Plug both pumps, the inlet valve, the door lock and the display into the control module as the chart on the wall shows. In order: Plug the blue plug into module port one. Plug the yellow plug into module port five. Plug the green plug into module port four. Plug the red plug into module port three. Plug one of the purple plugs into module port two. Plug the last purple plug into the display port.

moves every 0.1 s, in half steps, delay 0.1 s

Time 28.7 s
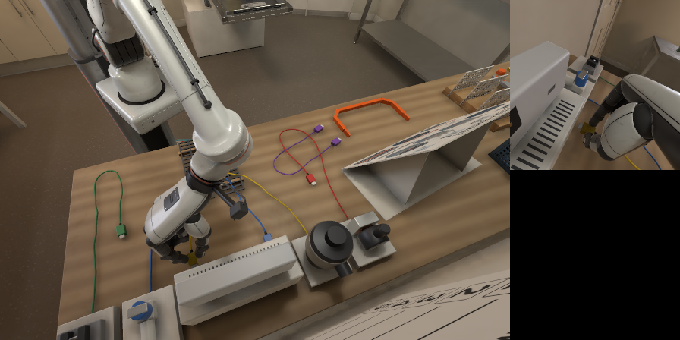C556 R463635285510596476406501465004t522547676i522582678m510564589r486561580l469559572e430527390

R501498493
R501498493
R501498493498502501500
R504498494498506501500
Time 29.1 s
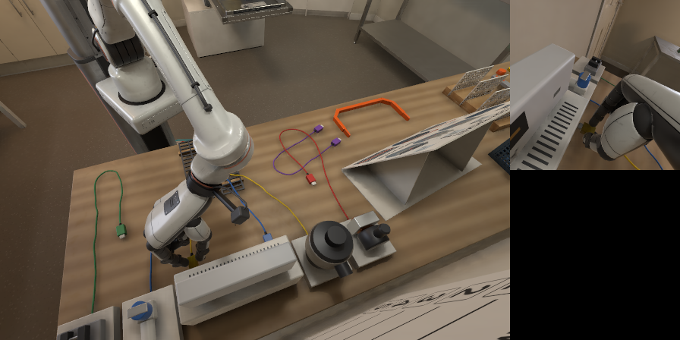C556 R464635283510597476406501465004t522547676i522582678m510564589r486561580l469559572e431528388

R504500494499508498500
R505500491499510498500
R505500488500512500500
R507500488500510500500
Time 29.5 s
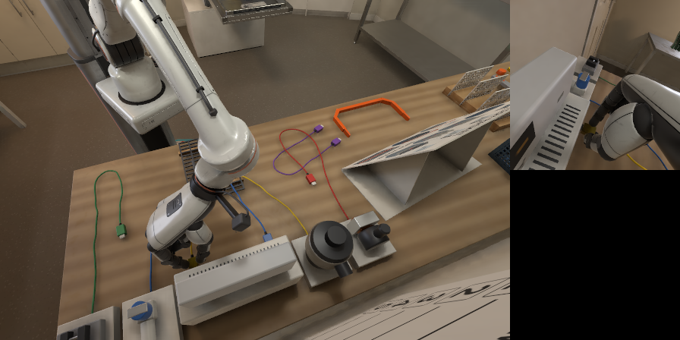C556 R464635282508596475404501472004t520547676i522582678m510564589r486561580l469559572e432530387

R508502485498506501500t507525491i505474489
R506500484
R506502486499498498500
R504500489
